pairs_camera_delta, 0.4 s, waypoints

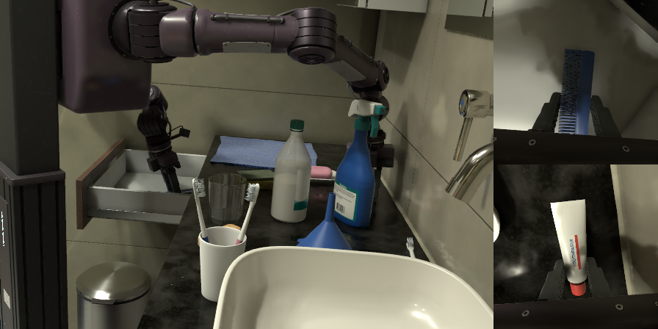R 298 69 1370, 1 96 28, 98 5 -20, 27. L -213 71 1619, 24 90 37, 50 21 -84, 39. Base. Camera 604, 7 -95 -29

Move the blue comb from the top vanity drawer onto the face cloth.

R: position x=+0 y=+0 z=-1 rotation rx=-0.2 ry=+0.1 rz=-0.2 grip=-4 | L: position x=-7 y=-97 z=+8 rotation rx=-9.7 ry=-8.0 rz=-10.4 grip=-4 | base forward=+0 left=+0 turn_left=+0.0
